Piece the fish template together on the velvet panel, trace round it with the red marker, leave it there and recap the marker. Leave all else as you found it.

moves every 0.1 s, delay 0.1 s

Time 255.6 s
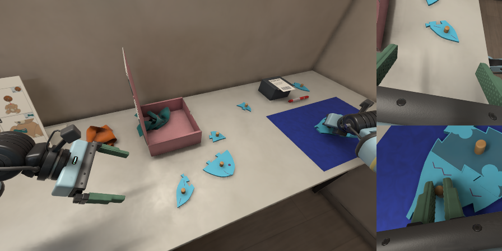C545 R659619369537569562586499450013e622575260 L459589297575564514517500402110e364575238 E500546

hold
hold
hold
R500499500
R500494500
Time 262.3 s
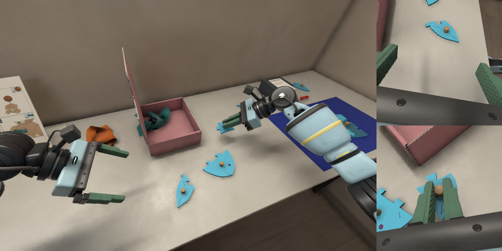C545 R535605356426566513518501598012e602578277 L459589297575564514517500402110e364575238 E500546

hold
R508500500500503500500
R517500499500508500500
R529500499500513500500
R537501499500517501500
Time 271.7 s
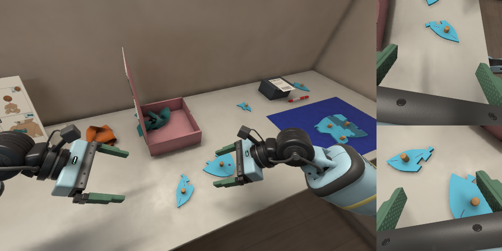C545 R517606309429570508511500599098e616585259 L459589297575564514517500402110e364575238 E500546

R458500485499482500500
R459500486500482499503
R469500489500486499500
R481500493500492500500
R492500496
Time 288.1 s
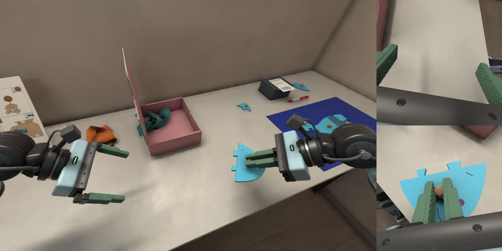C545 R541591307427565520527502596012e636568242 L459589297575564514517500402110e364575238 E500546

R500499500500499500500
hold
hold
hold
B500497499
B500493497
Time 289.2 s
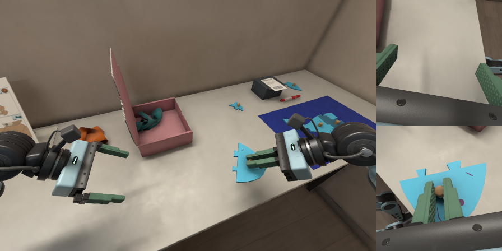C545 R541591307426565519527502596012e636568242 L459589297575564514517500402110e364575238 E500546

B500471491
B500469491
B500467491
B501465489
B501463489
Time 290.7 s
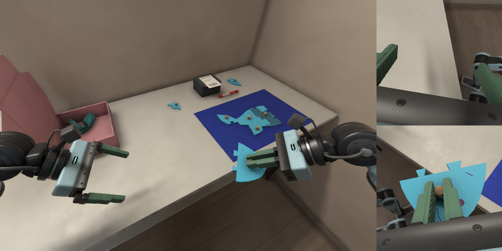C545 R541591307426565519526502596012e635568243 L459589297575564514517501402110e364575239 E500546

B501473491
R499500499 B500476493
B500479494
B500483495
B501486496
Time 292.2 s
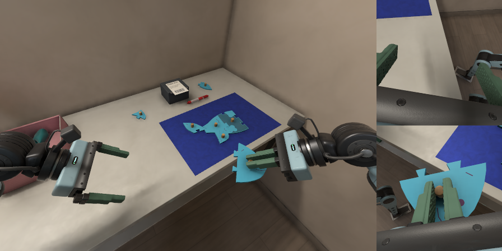C545 R541591307426565519527501596012e636568242 L459589297575564514517501402110e364575239 E500546

B557467479
B558466479
B557466479
B556467480
B552469481
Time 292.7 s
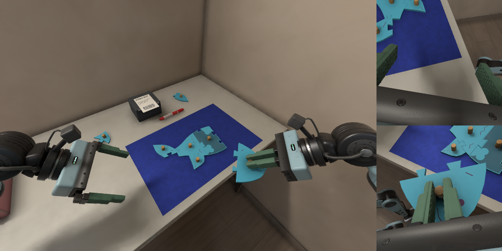C545 R541591307426565519526502596012e633568240 L459589297575564514517500402110e362575234 E500546

B547473483
B540477485
B532481488
B524486491
B514492495
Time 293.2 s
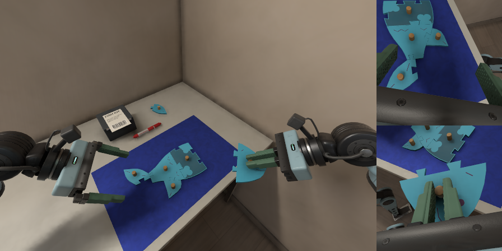C546 R541591306426565519526502596012e635568242 L459589297575564513517500402110e364575238 E500546

hold
hold
hold
hold
hold
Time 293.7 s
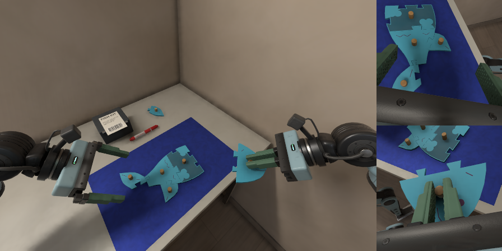C545 R541591307426565519527502596012e635568242 L459589297575564514517501402110e364575238 E500546

hold
hold
R496502504500497500500
R492504509500493499500
R488507515500489499500
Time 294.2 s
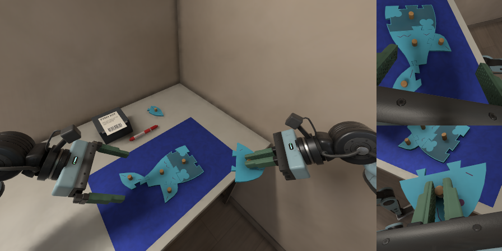C545 R539592308426565516522501598012e633570246 L459589297575564514517501402110e364575238 E500546

R484510519500485498500
R482511521500483498500
R482511522500483498500
R482511521501483498500
R482510521501483498500
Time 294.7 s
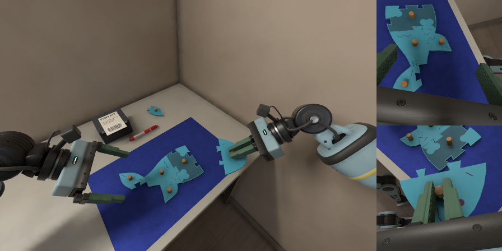C545 R530598319426567492491501600012e617578264 L459589297575564514517500402110e364575238 E500546

R483510521500483498500
R483511522500483498500
R483511522501483498500
R484511522501484498500
R485515520500485498500
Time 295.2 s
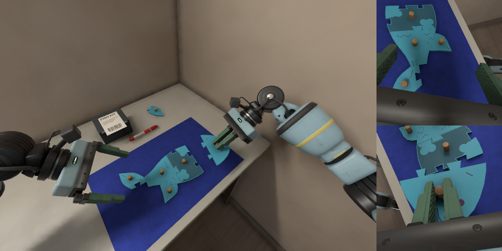C545 R521603331434569470460502592012e596576282 L459589297575564514517500402110e364575238 E500546

R487519518500486498500
R492518511501492499500
R497514504
R501508500
R500503500500500500500
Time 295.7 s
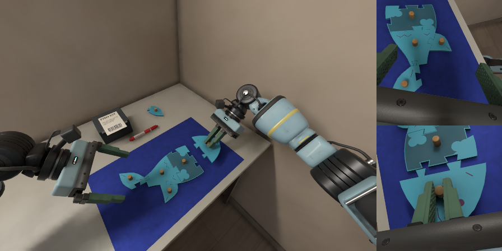C545 R518611336440570462448502586012e585574288 L459589297575564514517501402110e364575238 E500546

R500500500
hold
R500500499
R495501497
R490502495
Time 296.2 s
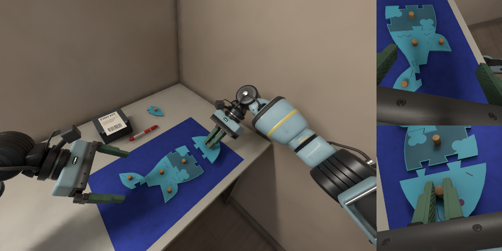C545 R517611335440570461448502585012e585575288 L459589297575564514517500402110e364575238 E500546

R486503492
R486505491
R490508493
R495511497
R498510499
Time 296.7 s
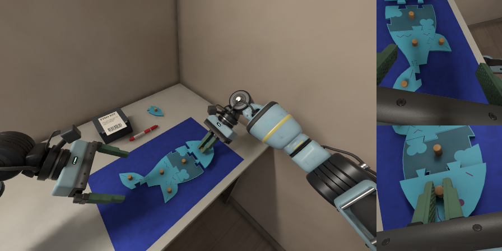C545 R511615332440570461448502585012e583577287 L459589297575564514517500402110e364575238 E500546

R500507500
R500503500501500499500
R500501500
hold
hold
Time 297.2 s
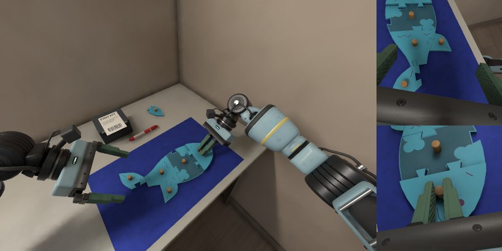C545 R511617331441571462448502585012e583578286 L459589297575564514517500402110e364575238 E500546

R500501500
R500502500
R500504500
R500505500
R500505500
R500503500
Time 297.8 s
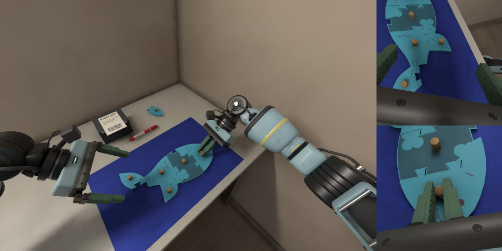C545 R511619331441571462448502585012e583579286 L459589297575564514517500402110e364575238 E500546

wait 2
R500500500
R500500500500500500520
hold
R500500500
hold
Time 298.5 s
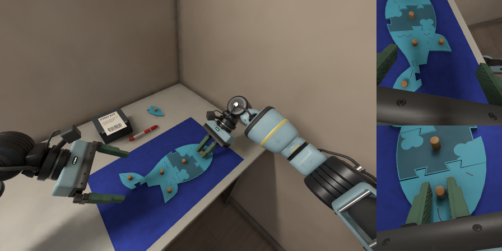C545 R511619331440571462448502585032e583579286 L459589297575564514517500402110e364575238 E500546

R500498500 L499500500
R500494500 L494501502
R501488501 L487503504500501500497
R505478504 L478505506500502501500
R511471506500502500500 L472506508500502501497
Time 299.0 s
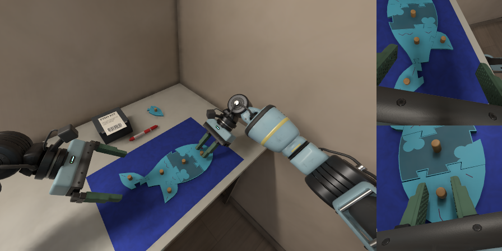C545 R512615332440571462448502585032e584577287 L455590298576564513516501401107e362572236 E500546

R517473506500508501500 L468507510500502501500
R520480505500515501500 L468508510500502501500
R521488503500518501500 L468507510500502501500
R519492502500518501500 L468507510499502501495
R517494501500519501500 L467507510499502501500
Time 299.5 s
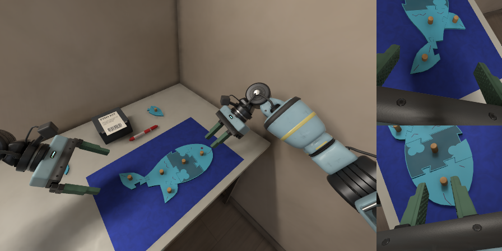C545 R522604335432570479471501596032e598576281 L436594304575565510512500401099e359567231 E500546

R517494501500519501500 L467508510500502502500
R517495501501518501500 L467508510500502502500
R518495502501518501500 L468507509500502501496
R518495501500518501500 L467507510500502501500
R518495501500518501500 L467508510500502502500
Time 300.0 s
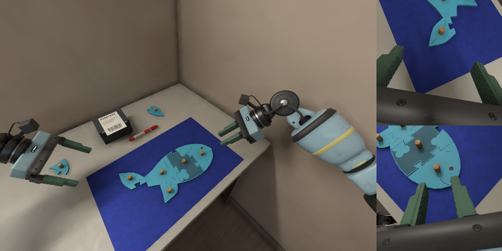C545 R530601335428570502503500600032e612577270 L420598309574567507509501400095e359566231 E500546

R518495501501519501500 L468508510500502502500
R519495501501519501500 L468507510499502501495
R519495501500518501500 L467507510499502501500
R519495501500518501500 L467507510500502501500
R519495501501518501500 L467508510500502502500
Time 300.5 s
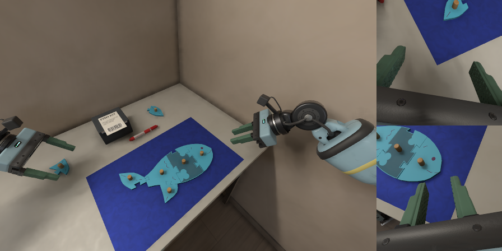C545 R541599336433569527537499593032e623575259 L402602314573568504505500400090e360568236 E500546

R519495501501518501500 L468508510500502502496
R519495500500518501500 L468507510500502501500
R520495500500518501500 L469507509500502501500
R520495501501519501500 L476505507
R520496500501519501500 L485503505500501501500
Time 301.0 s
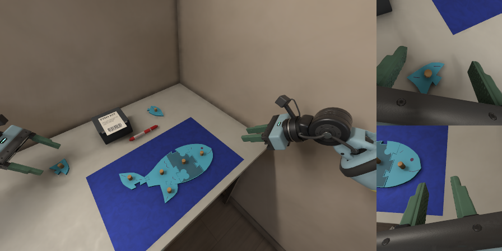C545 R551596336445567549566498575032e630572250 L386606319572569501501500400086e363569244 E500546

R520495500501518501500 L493502502
R521495500500518501500 L498501501
R521495500500519501500
R521495499501519501500
R521495499501518501500 L500500500
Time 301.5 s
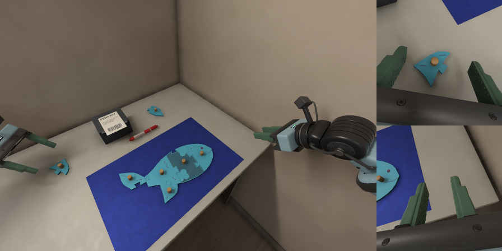C545 R563593336467565568589499545032e634571243 L383606320572569500500500400086e364569246 E500546

R520496499500517501500
R515497500500514501500
R510498500500509500500
R505499500500504500500
hold
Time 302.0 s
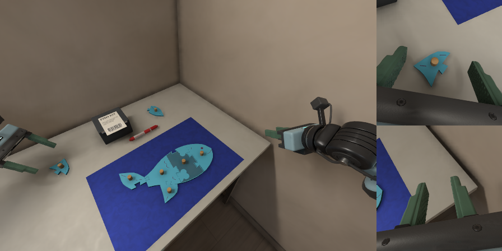C545 R571591336481565574597499525032e634571242 L383606320572570500500500400086e364569246 E500546

hold
hold
L503507500499500500477
L505514501499500500460
L508519502500501500460
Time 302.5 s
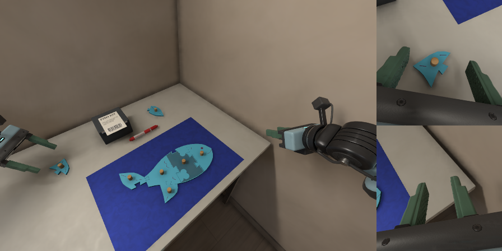C545 R571591336481565574597500525032e634571242 L384610320572570500500499400058e364570246 E500546

L508520502500501500470
L508520501
L506517500
L505512500
L503507500
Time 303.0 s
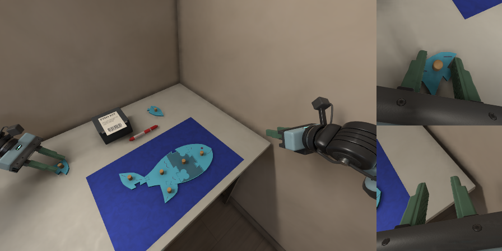C545 R571591336481565574597500525032e634571242 L388618321572569499499499400035e367574247 E500546

L501504500
hold
hold
hold
L500500500500500500465
hold
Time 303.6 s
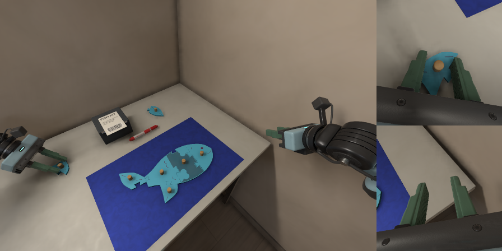C545 R571591336481565574597500525032e634571242 L388619321572570499499499400032e367574246 E500546

hold
hold
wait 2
L500498500
L500494500
L499488500
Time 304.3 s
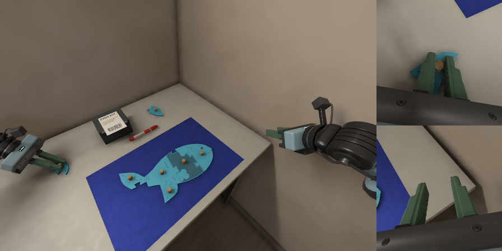C545 R571591336481565574597500525032e634571242 L388618321572570499499499400013e367574246 E500546

L498482499
L494478499
L489476498
L486477498
L488482498
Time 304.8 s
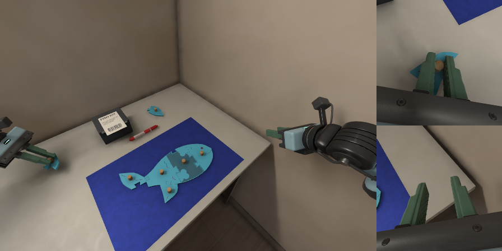C545 R571591336481565574597500525032e634571242 L384607320572570499499499400013e364569246 E500546

L493489499
L497496499
hold
hold
hold
Le498495499
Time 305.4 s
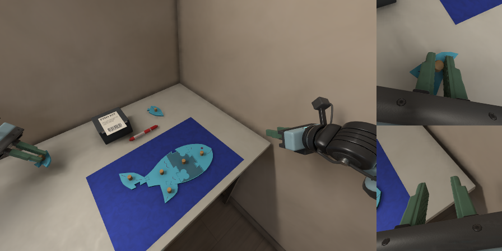C545 R571591336481565574597500525032e634571242 L382604320572569499499499400013e364568246 E500546

Le495489499
Le495488499
Le495488499
Le495488499
Le496489499
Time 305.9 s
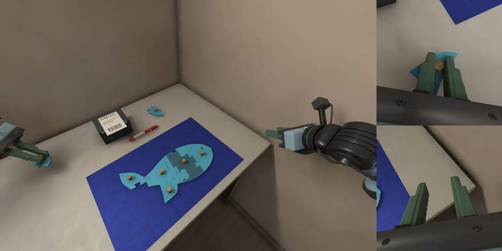C545 R571591336481565574597500525032e634571242 L382604320572570499499499400013e361562245 E500546

hold
hold
hold
hold
L510500501500497500500
L521500503500494500500
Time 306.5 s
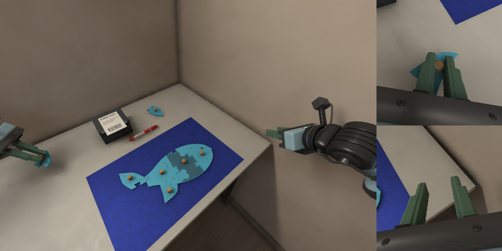C545 R571591336481565574597500525032e634571242 L382604320572570500500499400013e360560244 E500546

L534501504500491500500
L544501506500488500500
L549501507500486500500
L550500507500485499500e496494491
L550500507500486499500
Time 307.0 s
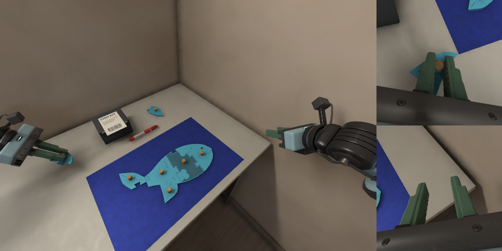C545 R571591336481565574597500525032e634571242 L403605323570570514520499402013e358559238 E500546

L550500507500486500500
L549501507501486500500
L549500508501486500500
L549500508500486500500
L550500509500485500500
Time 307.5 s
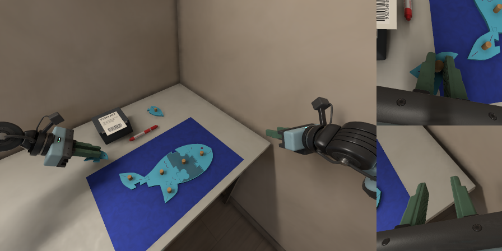C545 R571591336481565574597500525032e634571242 L430606327564571531544500410013e360562242 E500546

L549501510500485500500
L548500510501486500500
L548500512501486500500
L547500514500485500500
L544499520500484500500
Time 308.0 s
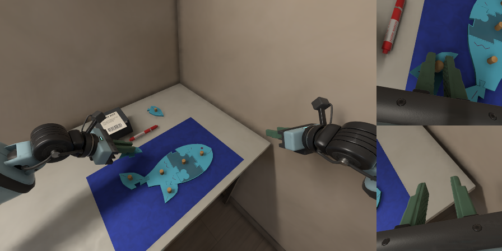C545 R571591336481565574597500525032e634571242 L459606333552571548568500427013e373576256 E500546

L542500524501485500500e542524534
L536505525501487500500e540519530
L527509524500489500500
L514512515500493500500
L504513505
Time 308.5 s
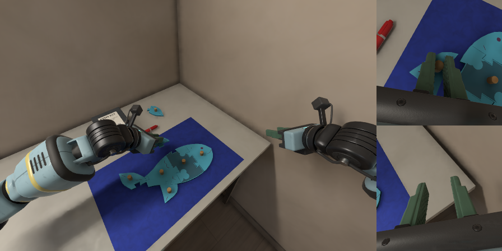C545 R571591336481565574597500525032e634571242 L476608344540571558582501442013e391586269 E500546

L499509500
L500503499
hold
L500500500
L500500500
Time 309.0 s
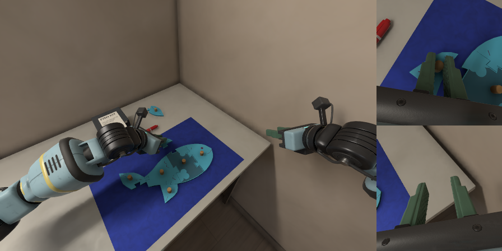C545 R571591336481565574597500525032e634571242 L476611344540571558582501443013e392587268 E500546

L505501499
L512502499
R500500500 L517504498
L518506498500500499500
L513510498
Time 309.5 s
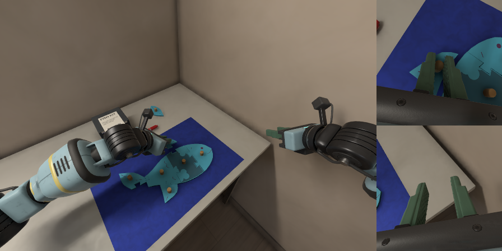C545 R571591336481565574597500525032e634571242 L482613343540571558582500443013e396589270 E500546

L506512499
L502510499
L501507500
hold
hold
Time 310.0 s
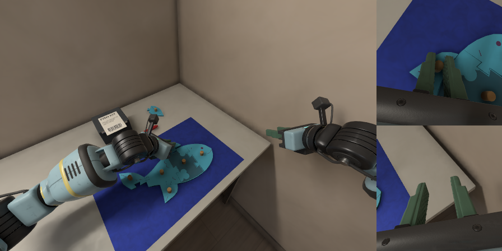C545 R571591336481565574597500525032e634571242 L484617343540570558582500443013e398591269 E500546

hold
L499501500
L500503500
L500504500
L500505500
L500505500
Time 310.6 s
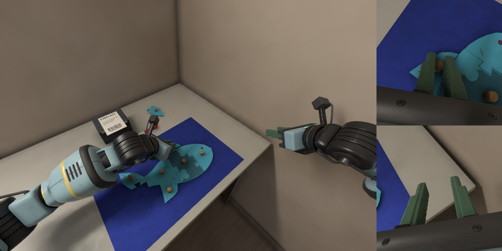C545 R571591336481565574597500525032e634571242 L484619343540570558582500443013e398592268 E500546

hold
L500502499499500500500
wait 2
L499501500
L500500500500500501520
hold
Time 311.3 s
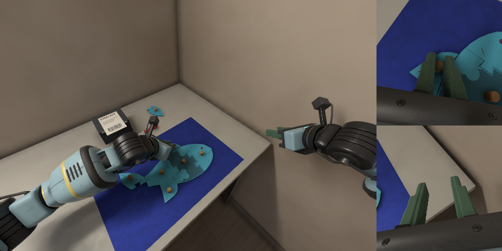C545 R571591336481565574597500525032e634571242 L484619343540571558582500443013e398592269 E500546

hold
hold
L500499500
L500494500
L499488499
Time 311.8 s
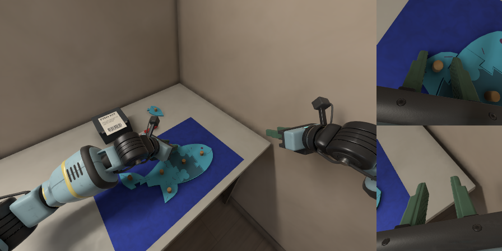C545 R571591336481565574597500525032e634571242 L484618343540571558582501443033e398592269 E500546

L496478495
L491470495500500499518
L483471510500499499500
L476479529501498499532e490482508
L473487543502498499500e493483510
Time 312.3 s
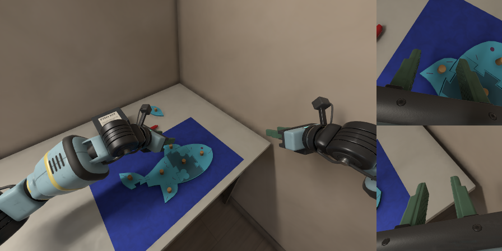C545 R571591336481565574597500525032e634571242 L477606347540570559583500444065e394585271 E500546

L474493547502498499524e499487510
L475495548502497499500e503489511
L476494548502497498525
L476496549502497498500
L478498550502498499500
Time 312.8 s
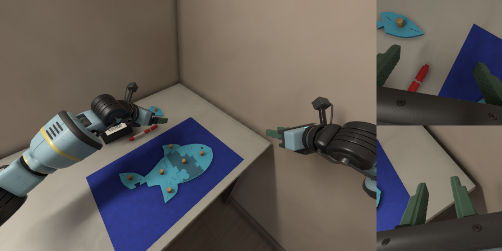C545 R571591336481565574597500525032e634571242 L464603373539567563585499448109e396579278 E500546

L483506549502498500500
L489511547
L495512536
L498509523
L499505510
